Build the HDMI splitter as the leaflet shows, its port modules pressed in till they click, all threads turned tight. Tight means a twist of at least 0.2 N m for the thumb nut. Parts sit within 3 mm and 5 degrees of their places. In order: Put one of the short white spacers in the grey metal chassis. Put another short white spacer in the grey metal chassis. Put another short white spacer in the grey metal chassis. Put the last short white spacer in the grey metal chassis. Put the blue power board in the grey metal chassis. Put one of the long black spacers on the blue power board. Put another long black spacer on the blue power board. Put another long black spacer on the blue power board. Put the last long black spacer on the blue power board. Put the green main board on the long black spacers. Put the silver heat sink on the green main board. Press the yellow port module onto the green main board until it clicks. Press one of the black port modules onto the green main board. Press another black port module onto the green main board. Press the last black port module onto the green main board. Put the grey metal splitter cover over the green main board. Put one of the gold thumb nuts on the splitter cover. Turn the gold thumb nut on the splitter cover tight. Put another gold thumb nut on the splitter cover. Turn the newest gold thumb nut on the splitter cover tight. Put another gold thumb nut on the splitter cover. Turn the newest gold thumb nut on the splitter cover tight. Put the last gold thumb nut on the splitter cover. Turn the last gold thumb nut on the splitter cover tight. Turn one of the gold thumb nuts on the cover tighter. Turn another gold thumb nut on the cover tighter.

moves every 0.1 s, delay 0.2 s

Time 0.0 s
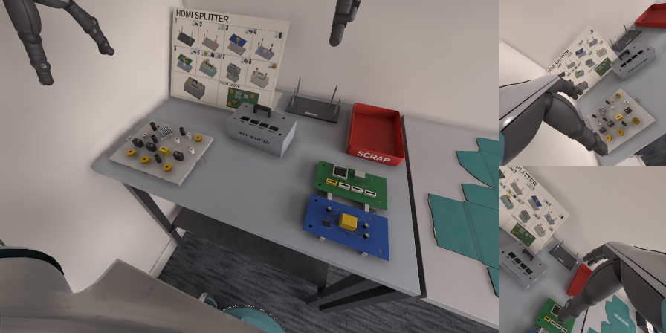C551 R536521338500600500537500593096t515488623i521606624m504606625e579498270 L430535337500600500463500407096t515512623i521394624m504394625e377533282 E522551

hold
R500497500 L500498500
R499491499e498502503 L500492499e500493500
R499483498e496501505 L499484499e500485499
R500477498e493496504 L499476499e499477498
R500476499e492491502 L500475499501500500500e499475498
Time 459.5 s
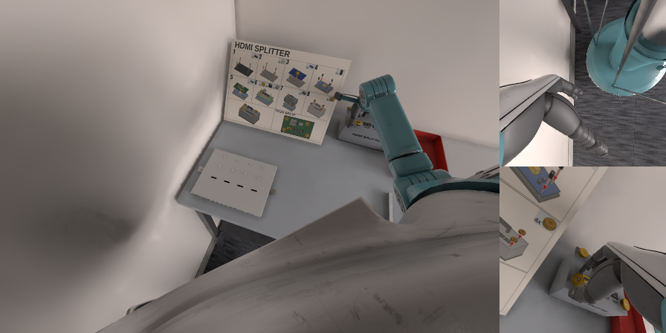C557 R596629385500600500556500583020t515522625i515573626m507544574e591591292 L450705193531570436528429435096t515512623i521394624m504394625e451596166 E474557

Rt500506500i500491500
hold
Rt500506500i501490499
Rt500505500i501490499
Rt500505500i501496499
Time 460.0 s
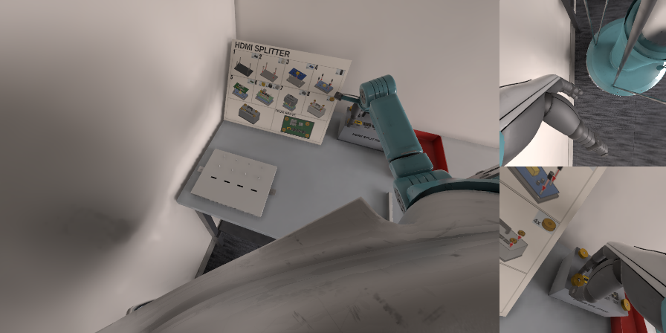C557 R596629385500600501556500583014t515526625i515567627m507544574e591591292 L450705193531570436528429435096t515512623i521394624m504394625e451596166 E474557

Rt500503499i501493498
Rt501509497i502487496m500500498
Rt501514495i503481494m500500497
Rt501515495i503481493m500500497
Ri503481494m500500497
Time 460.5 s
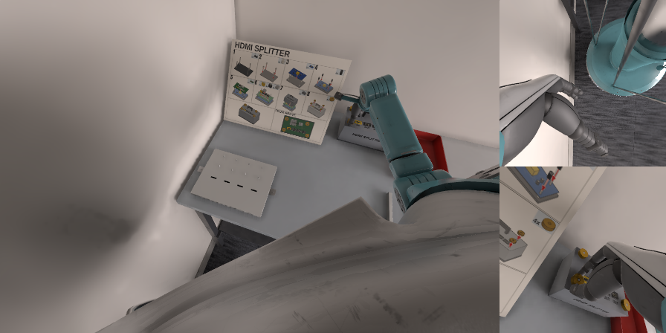C557 R596629385500600501556500583010t515529625i515564626m507544574e591591292 L450705193531570436528429435096t515512623i521394624m504394625e451596166 E474557

Rm500500497
Ri503482494m500500497
Rm500500497
hold
Rm500500497
hold
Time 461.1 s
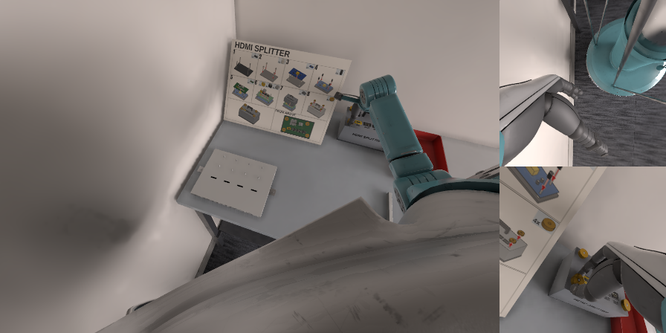C557 R596629385500600501556500583009t515530624i515563626m507544568e591591292 L450705193531570436528429435096t515512623i521394624m504394625e451596166 E474557

Rm500500497
hold
Rm500501497
hold
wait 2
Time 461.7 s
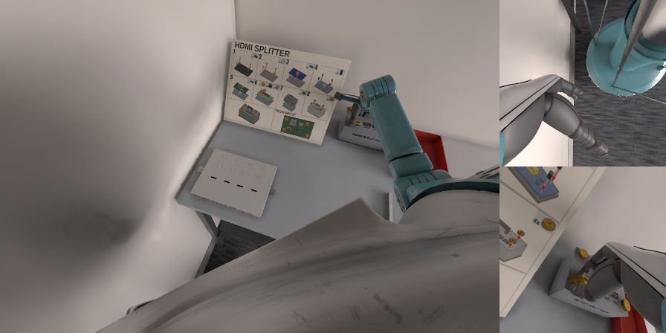C557 R596629385500600501556499583009t515530624i515563626m507545563e591591292 L450705193531570436528429435096t515512623i521394624m504394625e451596166 E474557

hold
Rt501508498i502492498m500500501
Rt500496500i500504500m500500502
Rt498495500i501505500m500500503
Rt493497500i506502500m500500503
Rt488501500i512498500
Rt486506500i513494500m500500502
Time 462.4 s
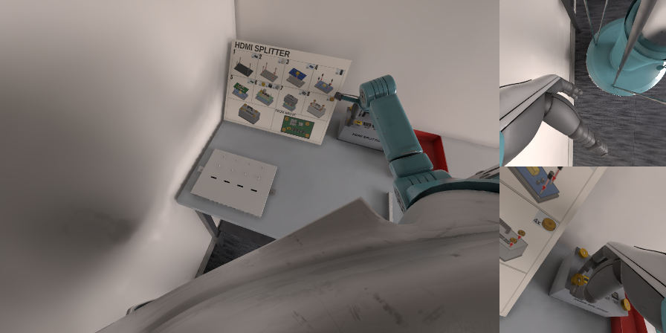C557 R596629385500600501556500583015t514526624i516567626m507545565e591591292 L450705193531570436528429435096t515512623i521394624m504394625e451596166 E474557

Rt490508500i509493500
Rt499510500i501490499m500499502
Rt509514498i495486496
Rt513516497i492483494m500500501
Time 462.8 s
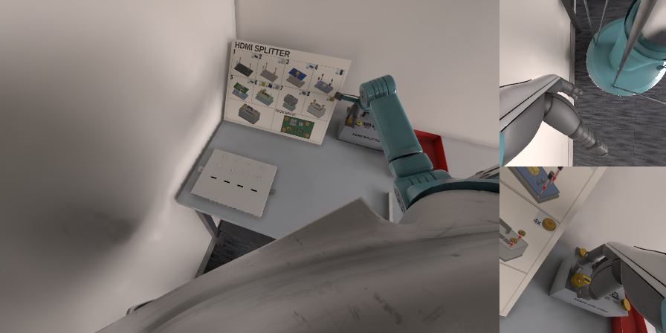C557 R596629385500600501556500583008t500530624i529562626m507545567e591591292 L450705193531570436528429435096t515512623i521394624m504394625e451596166 E474557

Rt513509499i493487496
Rt513509499
Rt514510498i494487495m500500501
Rt514511497i494487494
Rt515512496i494486494
Rt516512496i494486494
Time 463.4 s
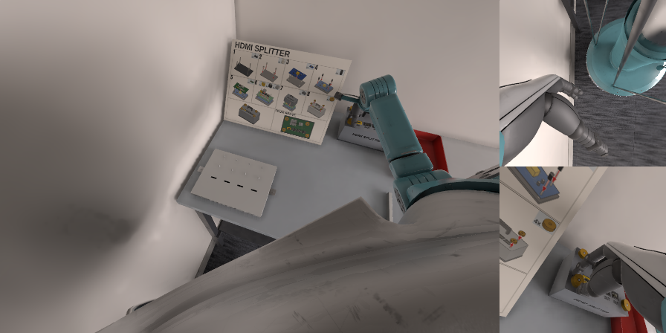C557 R596629385500600501556500583001t503535624i527559627m507545568e591591292 L450705193531570436528429435096t515512623i521394624m504394625e451596166 E474557

Rt516513495i494486494
Rt517514495i495485494
R501500498i496484494
Rt512496501i495502499
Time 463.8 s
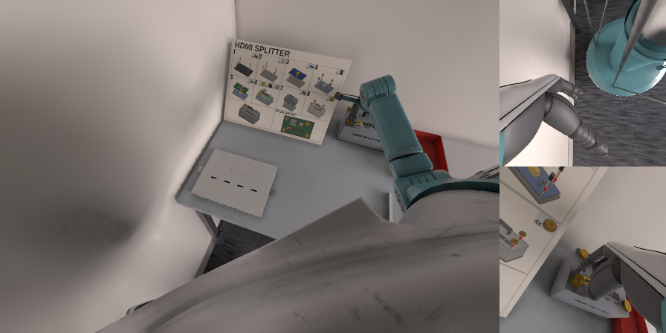C557 R596629385500600501555499583003t503534623i523560626m507545569e591591292 L450705192531570436528429435096t515512623i521394624m504394625e451596166 E474557

Rt510493501i497505500
Ri500505500
Rt500497500i504503500
Rt491501500i510499500
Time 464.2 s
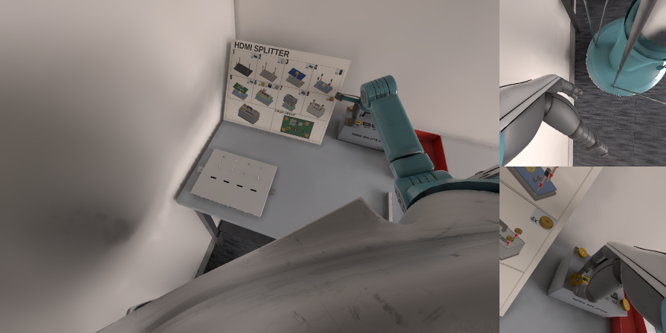C557 R596629385500600501555499583011t511529624i515565626m507545569e591591292 L450705193531570436528429435096t515512623i521394624m504394625e450596166 E474557

Rt486505500i513495500
Rt487507500i512493500
Rt495509500i505491499
Rt505512499i497488497
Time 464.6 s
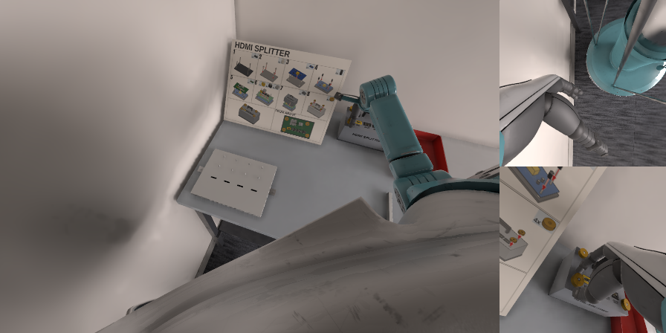C557 R596629385500600501556500583013t506527624i524566626m507545569e591591292 L450705193531570436528429435096t515512623i521394624m504394625e451596166 E474557

Rt512516498i492484495
Rt514510499
Ri493488496
Rt513510498
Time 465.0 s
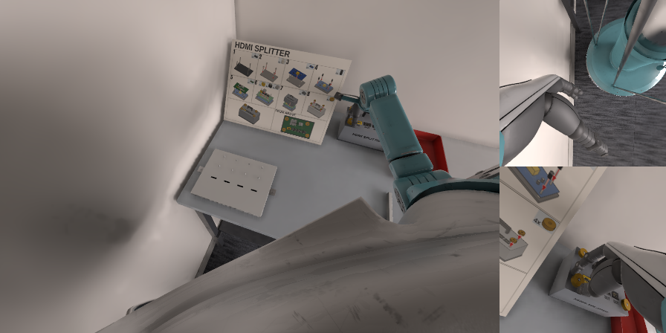C557 R596629385500600501556500583000t502536624i529558626m507545569e591591292 L450705193531570436528429435096t515512623i521394624m504394625e451596166 E474557

Rt513510497i493487495
Rt515511496i494486494
Ri494486494
Rt516513496
Rt516514495i495485494
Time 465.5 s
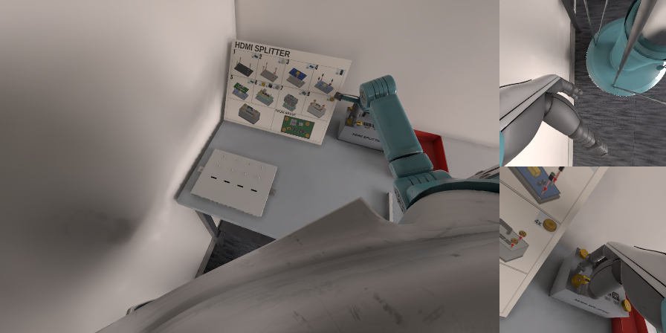C557 R596629385500600501555500583003t503534623i524560626m507545569e591591292 L450705192531570436528429435096t515512623i521394624m504394625e451596166 E474557

Rt517514495
Rt513514496
R500500498499501500500t511507498i499491497
Rt508497500i500501499
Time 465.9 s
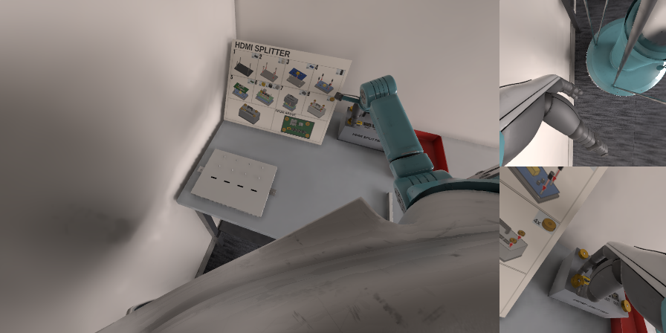C557 R597629385500600501555499583006t507532623i516562626m507545569e591591292 L450705193531570436528429435096t515512623i521394624m504394625e451596166 E474557

R497500500t507492501i499505500
hold
hold
Ri500501500
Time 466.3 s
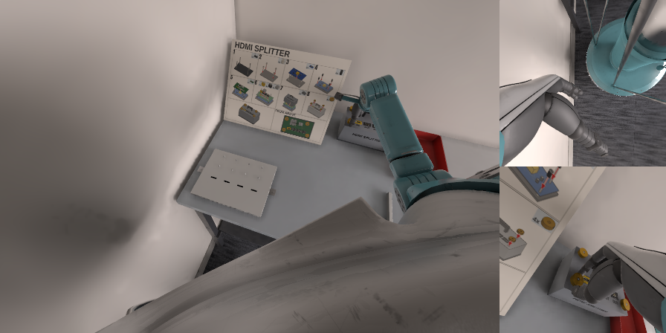C557 R596629385500600500556500583013t513527624i515566626m507545569e592591292 L450705193531570436528429435096t515512623i521394624m504394625e451596166 E474557

R500500500
hold
Rm500499503
Rt500501500i500501499m499499504
Ri500496499m499499505
Rt500504501i500493500
Rt500504500i500496500m500500501
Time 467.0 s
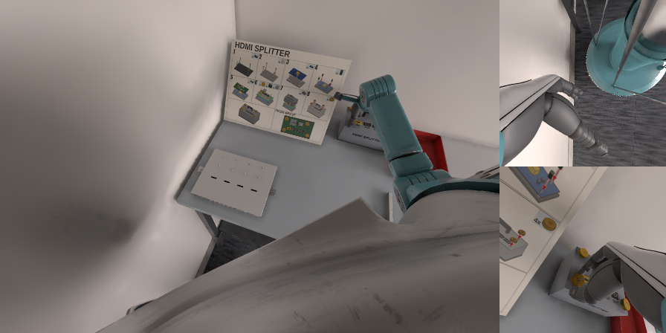C557 R596629385500600500556500583016t515525624i515568626m507544572e591591292 L450705193531570436528429435096t515512623i521394624m504394625e451596166 E474557

Rt500504500i500501500
Rt500505500
Rt501503499i501495499
Rt502522492i504474491m500500498
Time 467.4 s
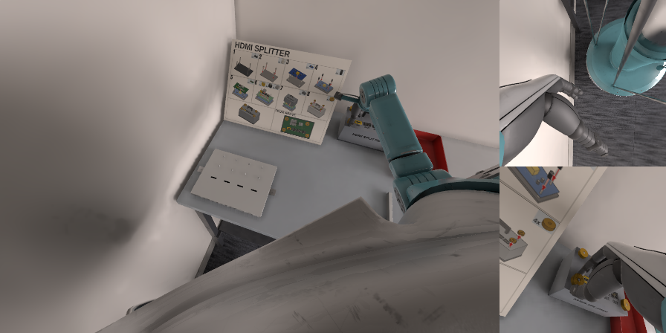C557 R596629385500600500556500583011t515528624i515566626m506543574e591591292 L450705193531570436528429435096t515512623i521394624m504394625e451596166 E474557

Rt505539480i508458478m500500497
Rt507547472i511452468m500500497
Rm500500497
Rt507546472m500500497
Ri511452468m500500497
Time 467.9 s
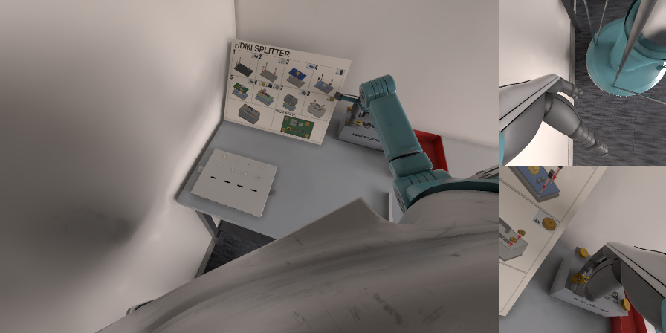C557 R596629385500600500556500583007t515532624i515563625m506544572e591591292 L450705193531570436528429435096t515512623i521394624m504394625e451596166 E474557

Rm500500497
hold
Rm500500497
hold
Rm500500497
hold
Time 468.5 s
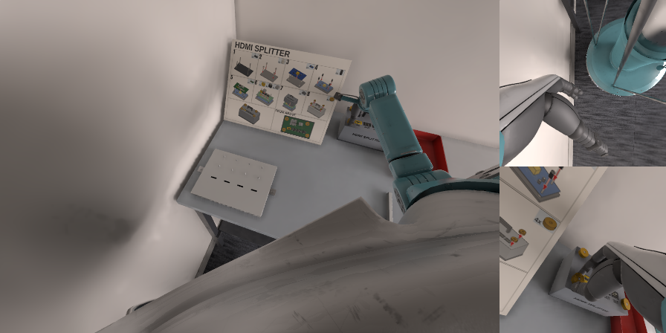C557 R596629385500600500556500583006t515533623i515564625m506544566e591591292 L450705193531570436528429435096t515512623i521394624m504394625e451596166 E474557

hold
Rm500501499
hold
R500499500
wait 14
R500500500500502500500
R500500500500504500500
R500499500500504500500
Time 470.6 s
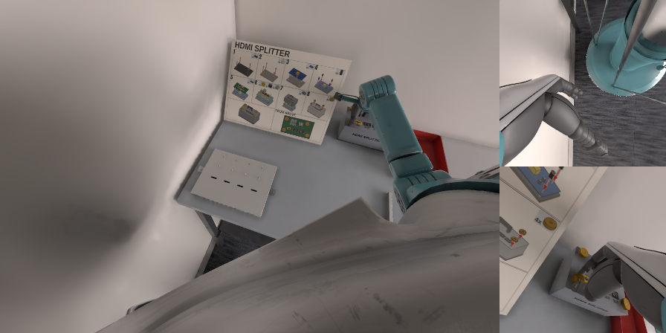C557 R596629385500600500556500583006t515533623i515565625m507545563e591591292 L450705193531570436528429435096t515512623i521394624m504394625e451596166 E474557

R501499500500504500500
R501499500500504500500
R501499500499504500500
R501500500499504500500
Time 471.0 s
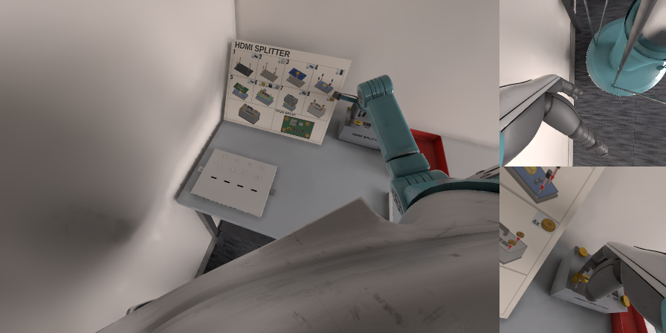C557 R596629385500600501560499580006t514533623i515565625m507545563e590591293 L450705193531570436528429435096t515512623i521394624m504394625e451596166 E474557

R501500500500504500500
R501499500500504500500
R501499500500505500500
R501499500500505500500
